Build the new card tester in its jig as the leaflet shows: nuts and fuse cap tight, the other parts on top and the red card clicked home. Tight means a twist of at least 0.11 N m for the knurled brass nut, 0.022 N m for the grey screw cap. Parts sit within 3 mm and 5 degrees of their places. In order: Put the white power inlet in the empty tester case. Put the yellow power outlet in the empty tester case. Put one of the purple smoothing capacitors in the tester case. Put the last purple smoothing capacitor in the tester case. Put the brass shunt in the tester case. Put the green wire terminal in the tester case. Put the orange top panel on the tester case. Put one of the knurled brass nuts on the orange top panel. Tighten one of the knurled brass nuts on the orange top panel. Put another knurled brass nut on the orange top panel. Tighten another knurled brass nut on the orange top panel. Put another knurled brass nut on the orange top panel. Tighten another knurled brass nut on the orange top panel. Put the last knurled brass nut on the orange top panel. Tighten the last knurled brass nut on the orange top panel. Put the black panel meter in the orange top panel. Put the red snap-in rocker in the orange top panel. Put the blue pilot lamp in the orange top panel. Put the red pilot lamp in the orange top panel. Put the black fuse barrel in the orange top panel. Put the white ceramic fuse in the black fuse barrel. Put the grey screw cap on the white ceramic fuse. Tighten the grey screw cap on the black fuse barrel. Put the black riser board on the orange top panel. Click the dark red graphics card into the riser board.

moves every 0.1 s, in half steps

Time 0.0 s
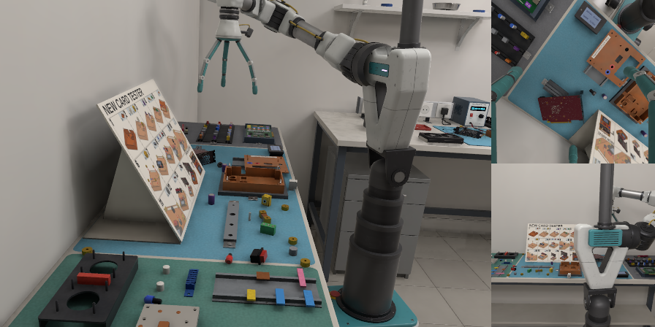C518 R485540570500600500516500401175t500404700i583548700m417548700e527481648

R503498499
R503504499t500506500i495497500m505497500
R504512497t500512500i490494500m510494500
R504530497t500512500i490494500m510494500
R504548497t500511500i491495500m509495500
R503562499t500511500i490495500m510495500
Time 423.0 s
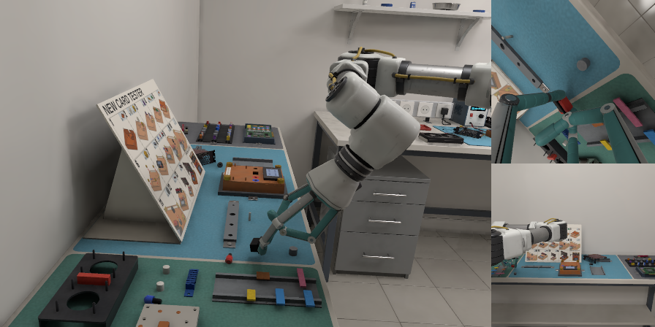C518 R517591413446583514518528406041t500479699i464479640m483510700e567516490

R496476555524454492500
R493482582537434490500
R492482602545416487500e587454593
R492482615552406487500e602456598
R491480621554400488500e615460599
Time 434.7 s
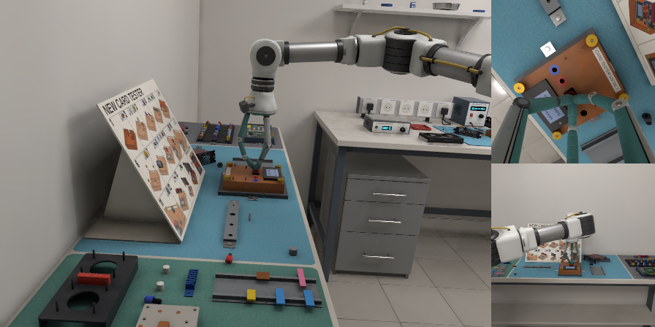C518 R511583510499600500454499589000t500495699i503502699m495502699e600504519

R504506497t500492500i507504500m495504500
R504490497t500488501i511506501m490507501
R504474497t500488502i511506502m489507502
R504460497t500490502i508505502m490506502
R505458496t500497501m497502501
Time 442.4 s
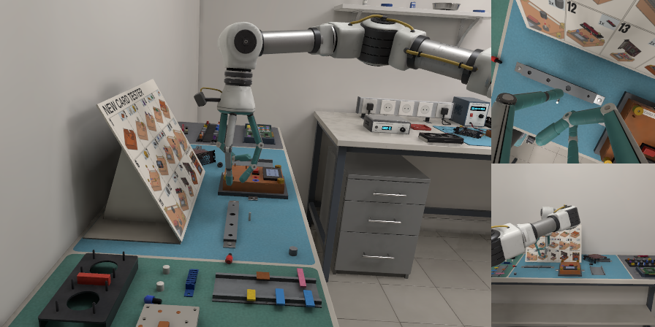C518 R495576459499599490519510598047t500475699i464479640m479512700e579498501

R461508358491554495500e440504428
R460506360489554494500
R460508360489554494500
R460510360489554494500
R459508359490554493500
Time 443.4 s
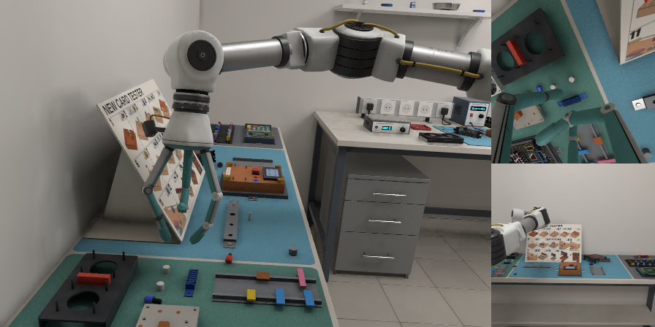C518 R477580399497597478584515552047t500475699i464479640m479512700e555503462

R472510402492538494500
R482518430494526495500
R489526456496516498500
R495522479
hold
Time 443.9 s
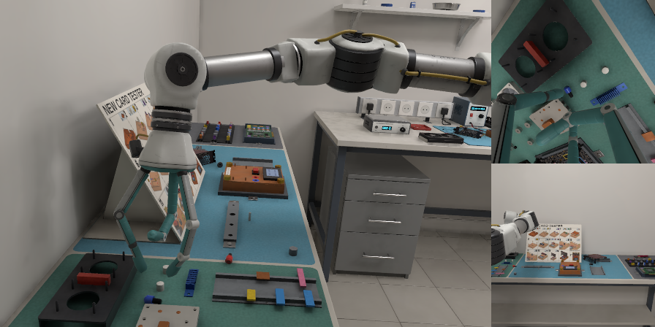C518 R472585384496597475593512534047t500475699i464479640m479512700e552509449

R501500498
hold
hold
hold
R502510496500502500500
R501522494
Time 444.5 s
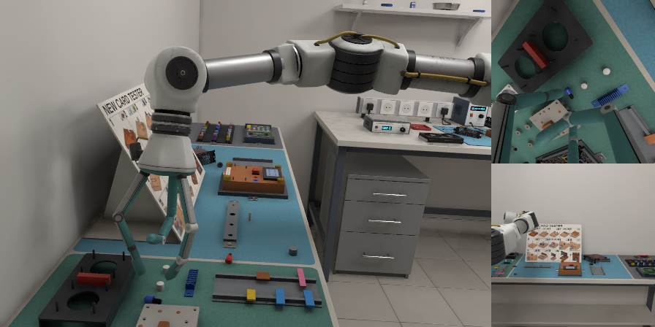C518 R472586384496597474593513534047t500475699i464479640m479512700e552509449

R503538490
R502544488
R502542488
R501536489
R500526491
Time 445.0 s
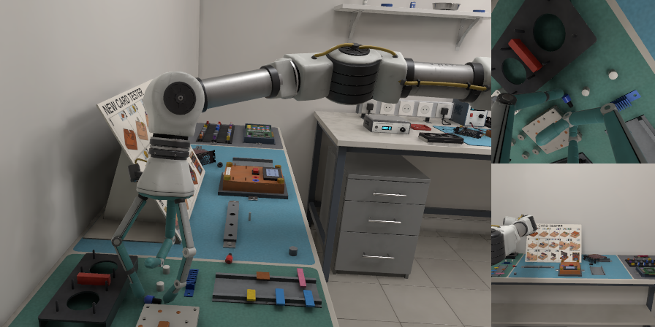C518 R472594382496597474593513534047t500475699i464479640m479512700e551514447

R501520494
hold
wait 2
R502500496
R501496498
hold
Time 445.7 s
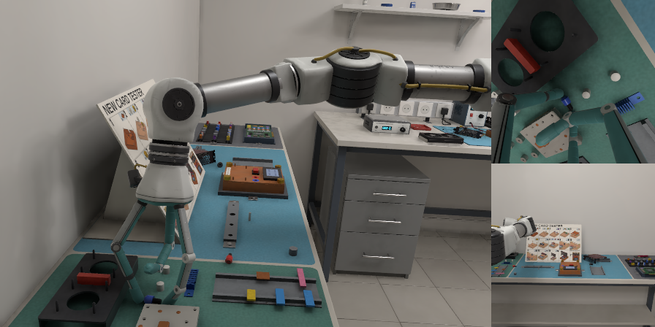C518 R472596381496597474593513533048t500475699i464479640m479513699e551515446

hold
R504496497
hold
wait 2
Rt500502501m503498500
hold
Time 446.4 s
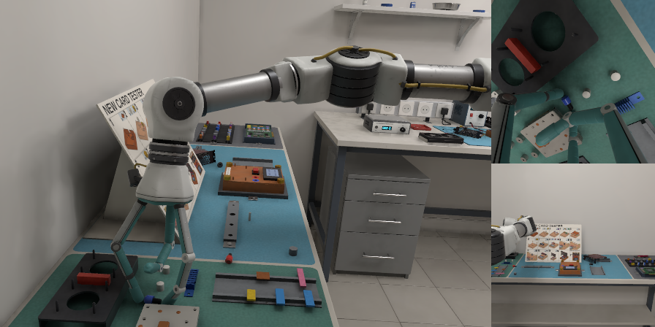C518 R472596381496597474593513534047t500475699i464479640m479512700e551515446

Rt500503500m503498500
Rt500504500m503498500
Rt500505500m503498500
Rt500504500m504498500
Rt500506498m504497499
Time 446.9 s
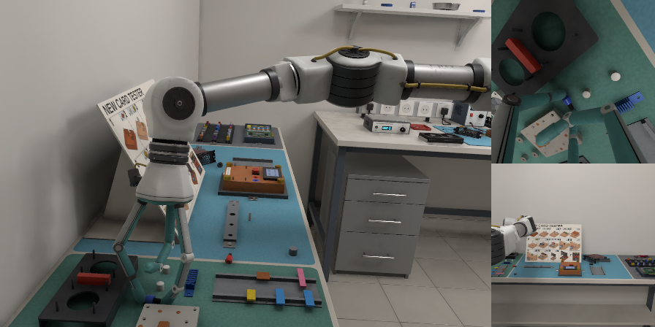C518 R472595381496597474593513533042t500480701i464479640m482511700e551515446

Rm505496499
hold
Rt500505499
Rm504495499
hold
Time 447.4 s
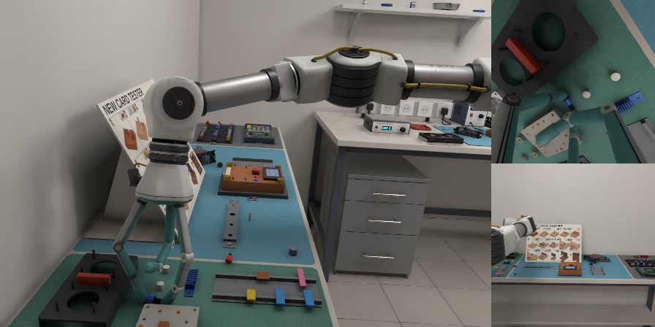C518 R472595381496597474593513533041t500481700i464479640m482511701e551515446

hold
R503494499
R503490499
R503482499
R501476498
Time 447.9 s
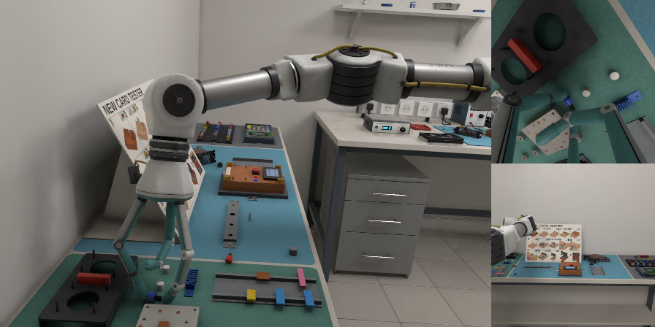C518 R472594381496597474593513534041t500482700i464479640m481512701e551514446

R502476496
R502480496
R504488497
hold
hold
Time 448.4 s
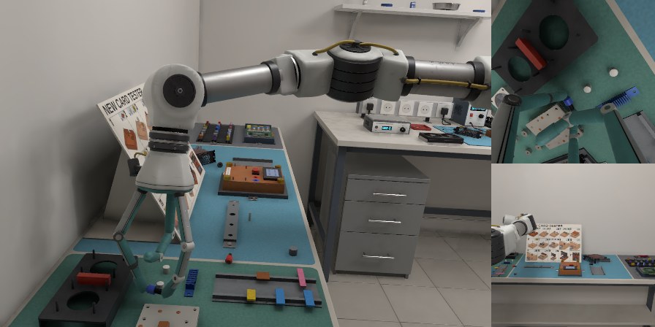C518 R472591381496597474593513534041t500482700i464479640m481512701e551512446

hold
R504482502e500488500
R507466508502496501500
R515454524504486502500
R527456539505474503500
R537468560505462503500
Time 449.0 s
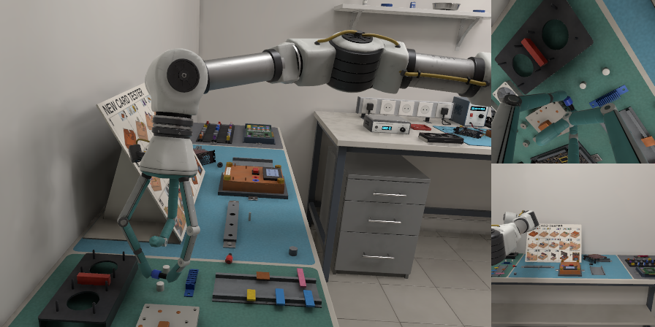C518 R473586384496597475592513538041t500482700i464479640m481512701e552507450

R546482576508454502500
R553492589508446502500
R555496594509442500500
R557498595507440499500
R557498595507440499500
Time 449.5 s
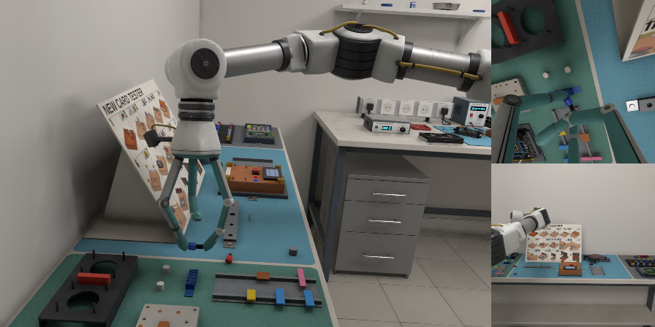C518 R484583404503598481569512572041t500482700i464479640m481512701e557503467

R557498595505442498500
R558498596505442498500
R557498595504442497500e532492564
R557498595505440496500
R557498595505440496500
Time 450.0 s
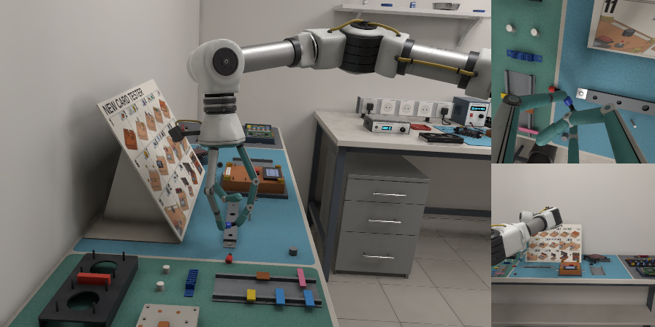C518 R497583425511599487532509594041t500482700i464479640m481512701e564501482

R557496595503440495500
R557498595501440494500
R557498595499440493500
R557500595499440493500
R555502594497442492500
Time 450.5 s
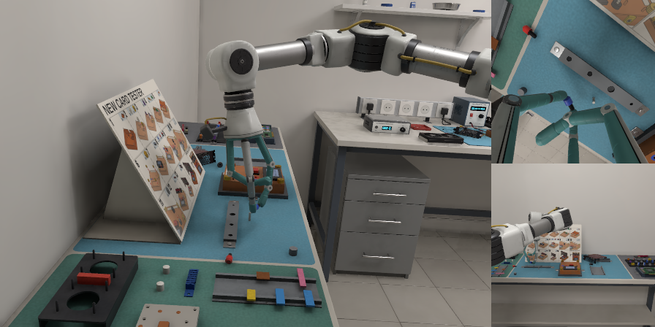C518 R509583447519598495488508599041t500482700i464479640m481512701e573501495

R552512590498444490500
R549524584498448490500e532510537
R541542569499458493500
R532550551498468495500
R521548529499480497500
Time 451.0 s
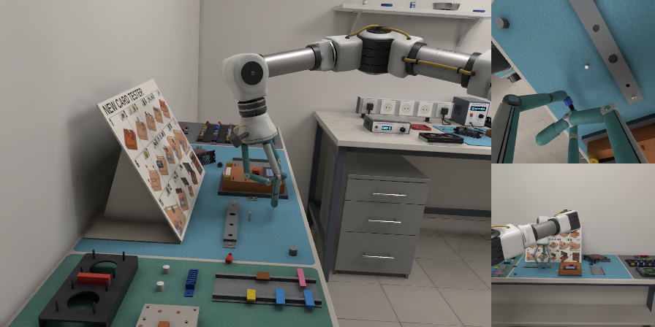C518 R519590464525597500455511589041t500482700i464479640m481512701e580504504

R512536515499488497500
R504522505
R503514499
hold
hold
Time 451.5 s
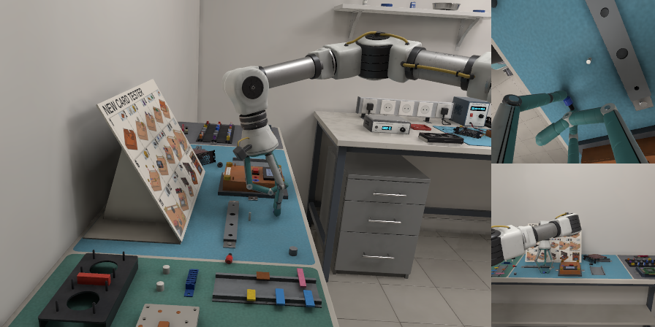C518 R520595467526597501450512586041t500482700i464479640m481512701e580506504

Rt500501500
hold
hold
Rt500498499m500500501
Rm500501500
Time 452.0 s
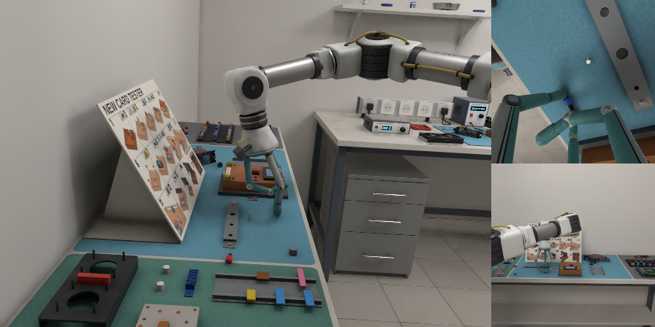C518 R520595467526597501450512586042t500481700i464479640m481511701e580506504

Rt500498499m500501500
Rt500496500m500500499
Rt500495501m501499500
hold
Rm502499501
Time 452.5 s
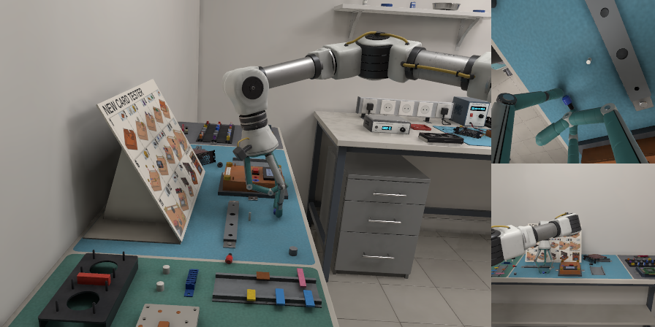C518 R520595466526597501450512586047t500474700i464479640m481512701e580506504

hold
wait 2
R499486497
R497470496m501499499
R496458498m500500499
R497454496t500501499m498501499
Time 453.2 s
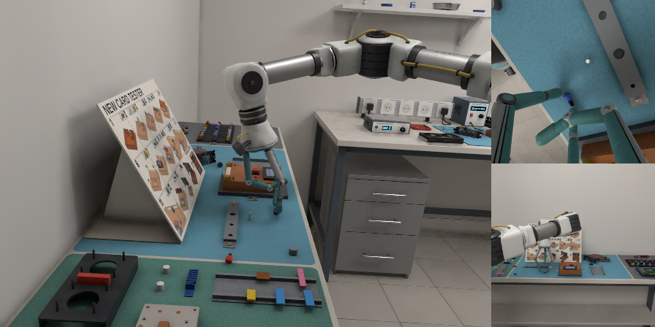C518 R520592466526597501450512586046t500474700i464479640m483511701e580505504

R499468497m498501499
Rm498501499
Rm498501499
hold
hold
Rt500502501m502498501
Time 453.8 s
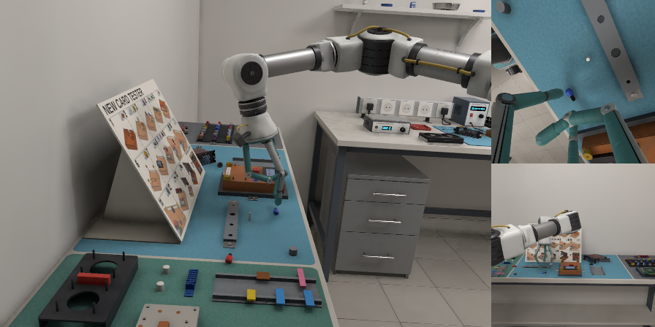C518 R519588466526597501450512586047t500475699i464479640m479512699e580504504

hold
Rt500503500
Rt500504500m504498500
Rt500504500
Rt500504500
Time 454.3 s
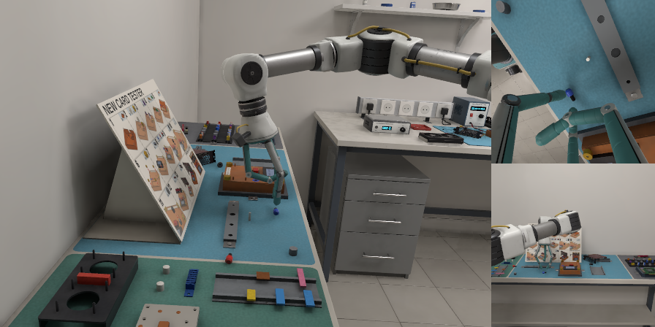C518 R519588466526597501450512586039t500481700i464479640m484509700e580504504

hold
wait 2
R502482496502494501500
R504470493504486502500
R504466484508468502500
R508476477513448500500
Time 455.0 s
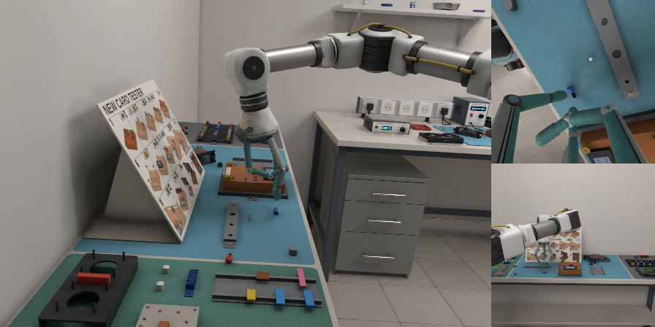C518 R520585466525597505444510582038t500482700i464479640m485509700e580501503

R507488470520424497500e472472463
R510496464526406493500e462466448
R511502458531392484500
R514504456534388477500
R514506456536390469500
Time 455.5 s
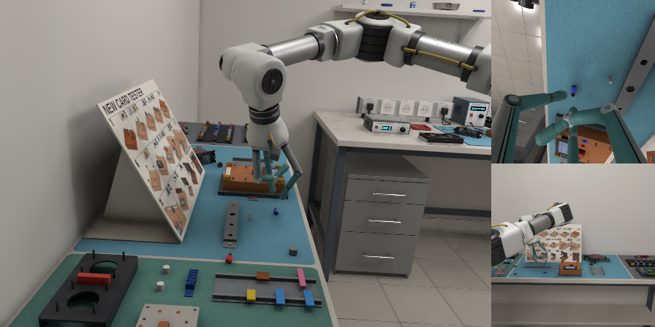C518 R521584461517591537405506530038t500482700i464479640m485509700e572495492

R512506459539396464500
R511508465536412462500
R510512472531430467500
R507520481522454475500
R506526488515472483500
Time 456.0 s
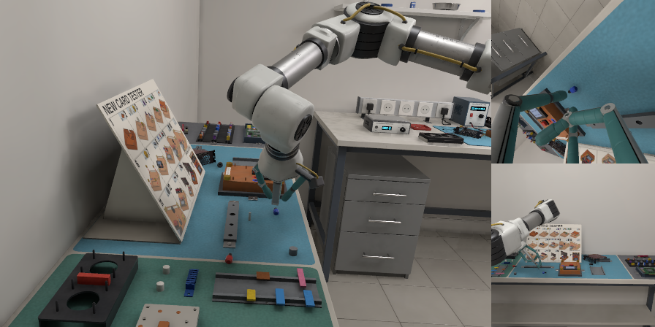C518 R522586456505576565408530473038t500482700i464479640m485509700e563493476

R504520493
hold
hold
hold
R504508505500494500500
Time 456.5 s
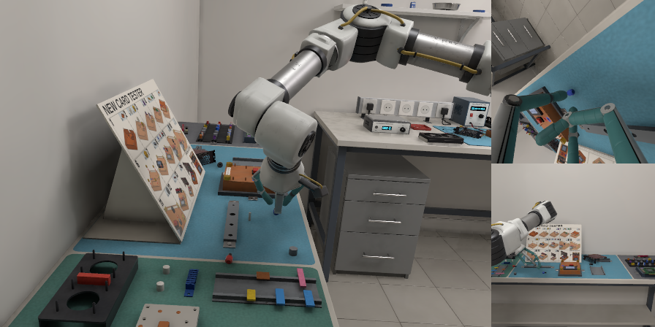C518 R522588456504573568411534469038t500482700i464479640m485509700e561495474

R507518513500488500500
R508526520500486500500
R508528524500490500500
R504528522e505510516
R504524522e504510513
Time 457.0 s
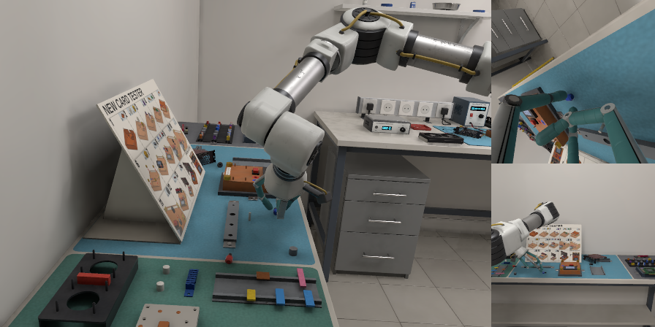C518 R523594460500573568414534463038t500482700i464479640m485509700e562496477

R502518517e503508511
R502510510e503506508
R502506505
hold
R501498498
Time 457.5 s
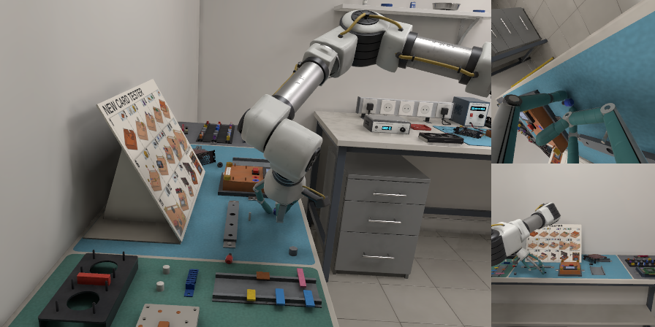C518 R523597463500573568414534463038t500482700i464479640m485509700e563497478

hold
hold
Rt500502500m503498500
hold
Rt500502501
Rt500503500m503498499
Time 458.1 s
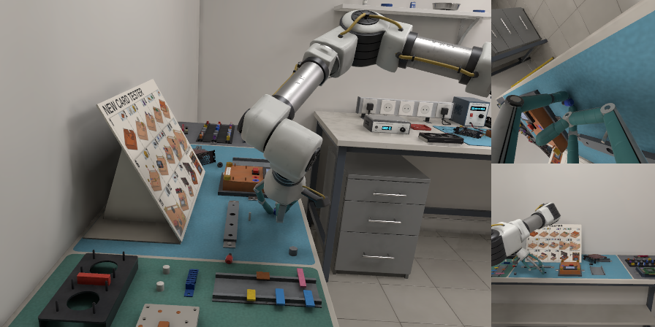C518 R523596462500573568414534463035t500484700i464479640m487507700e563497478

Rt500503500m504498500
Rt500504499
Rt500504499
Rt500505499m505498499
hold
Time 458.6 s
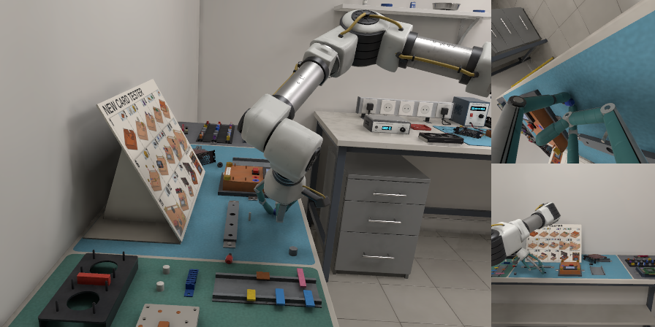C518 R523596462500573568414534463032t500488700i464479640m488507701e563497478

Rt500505499
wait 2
R501496498m504498499
R501490498
R501482498t500503499
R501476498
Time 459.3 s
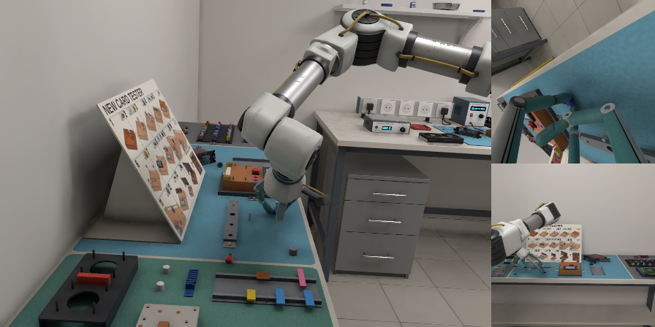C518 R523595462500573568414534463031t500489700i464479640m489509701e563496478

R503476499t500501499
R503480499
hold
hold
hold
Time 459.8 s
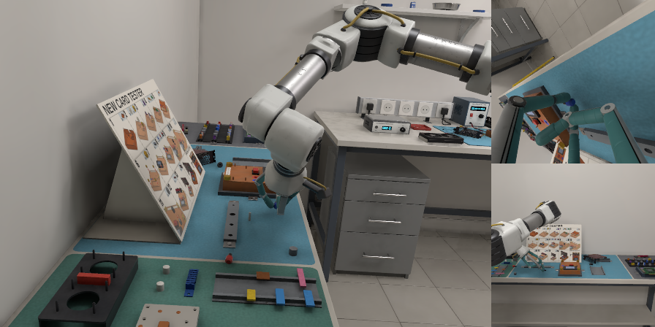C518 R523592463500573568414534463031t500488699i464479640m489508701e564494479

hold
R501488498
R501478498
R502460496
R503446499499500502500
R501432503496502507500
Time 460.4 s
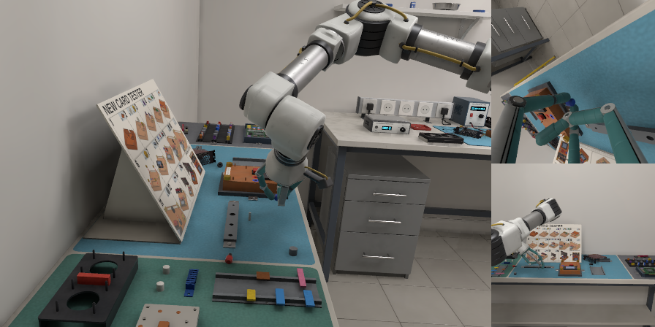C518 R523586463499573568413534463031t500488699i464479640m489508701e565491480

R500424509493504514500
R499430520484510530500
R496442534475516543500
R495460549462524559500
R494476560451530567500
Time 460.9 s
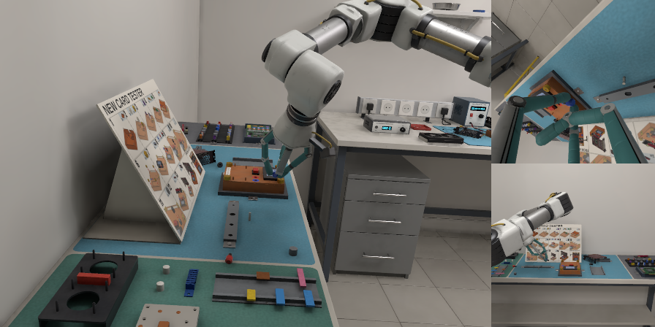C518 R521574468484581556405502470031t500488699i464479640m489508701e577484494

R493488566442536569500
R492494568435538568500
R489496569429538562500e671568626
R489498569425538558500
R489498569421538551500
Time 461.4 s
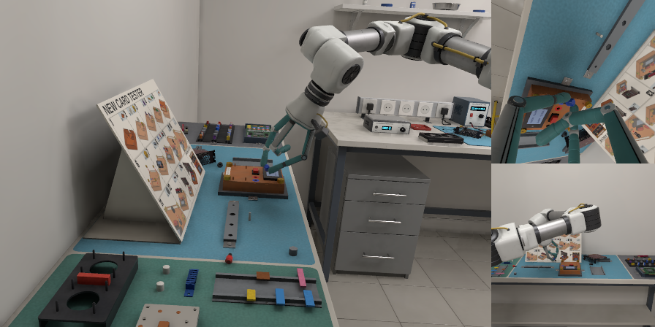C518 R517574480457587525411454505031t500488699i464479640m489508701e611494522

R490500567418538545500
R490502567415536537500
R489504564415532533500
R488516557426526525500
R489530546441520519500
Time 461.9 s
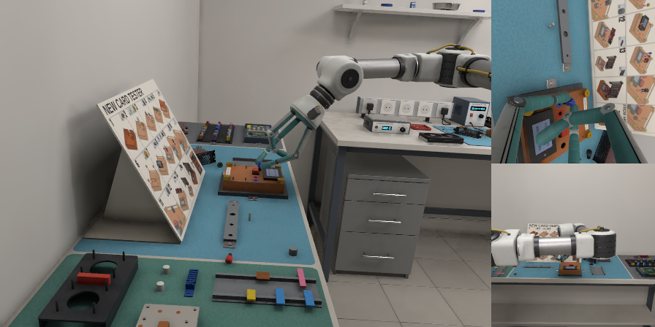C518 R513575493435575486434454559031t500488699i464479640m489508701e642511532

R491538529460512511500
R496536516477508509500
R500522504
R503510499496500503500
R502502496
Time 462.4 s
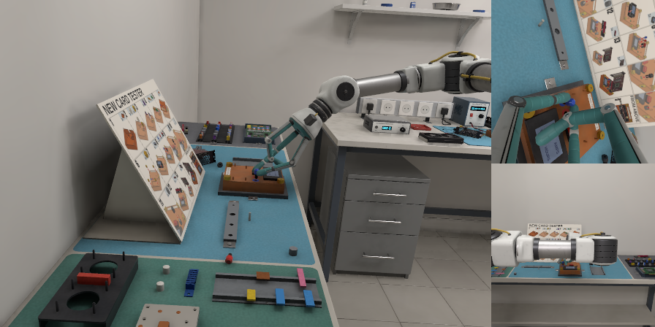C518 R512581496431569478439460568031t500488699i464479640m489508701e647515532

hold
hold
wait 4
R501496494
hold
hold
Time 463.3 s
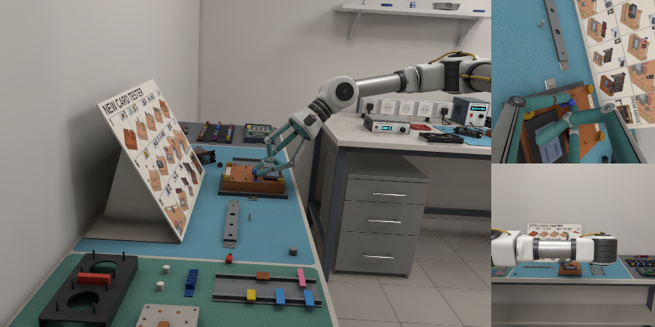C518 R511581495431569478439460568031t500488699i464479640m489508701e647515532

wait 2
R502498496
R502502496
hold
R501504498
hold
R501502498
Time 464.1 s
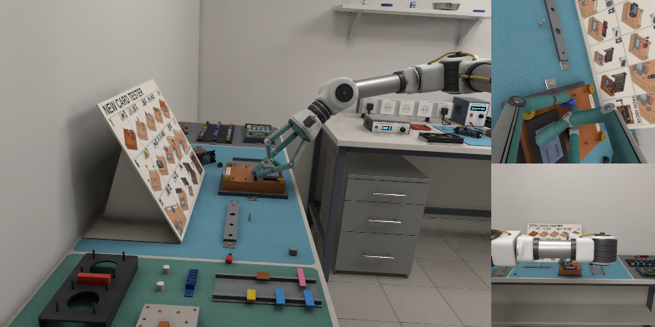C518 R511582495431569478439460568031t500488699i464479640m489508701e647515532

R502502496
R503502495
R503502495
hold
R502500496
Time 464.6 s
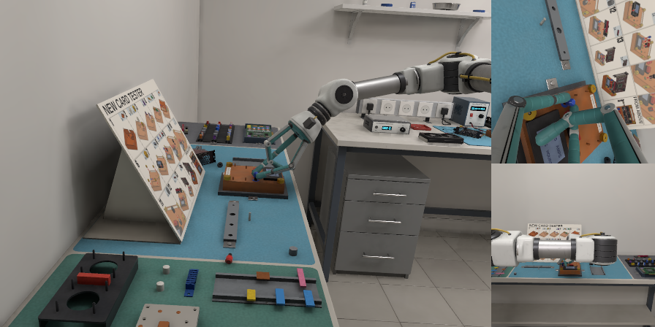C518 R511583495431569478439460568031t500488699i464479640m489508701e646516532

hold
hold
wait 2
R502500496
R502502496
R502504496
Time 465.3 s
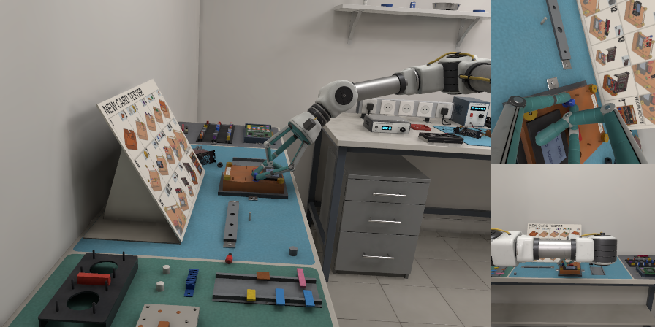C518 R511584495431569478439460568031t500488699i464479640m489508701e646516532

R502502496
R502500496
hold
hold
Rt500498500m497502500
Rm498501500
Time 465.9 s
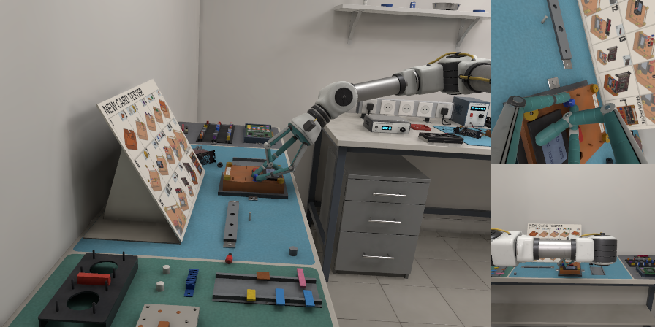C518 R511584495431569478439460568033t500487699i464479640m488509701e646516532

Rt500498499
Rt500498500m499500500
Rt500497500m498500499
Rt500497501
Rm498500499
hold
Rt500499500
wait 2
R505490498
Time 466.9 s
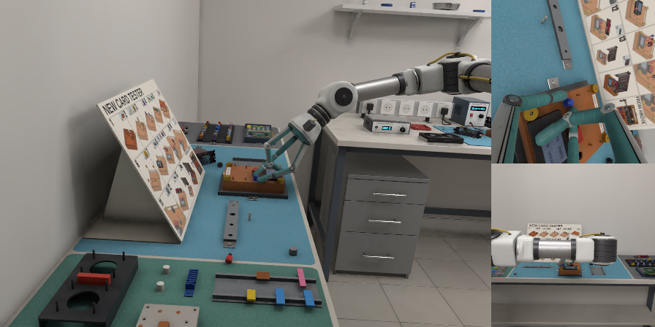C518 R511584495431569478439460568038t500482700i464479640m485509700e646516532

R509482500
R512474499
R512474499
R508482497
hold
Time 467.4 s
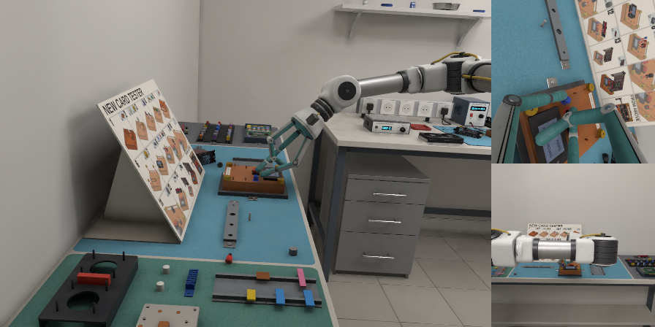C518 R513581496431569478439460568038t500482700i464479640m485509700e649516532

hold
R502496496
hold
Rt500499500i517510533m499500500
R500496496501500494500i552530559
R498494495503500486500
R492492494509500473500
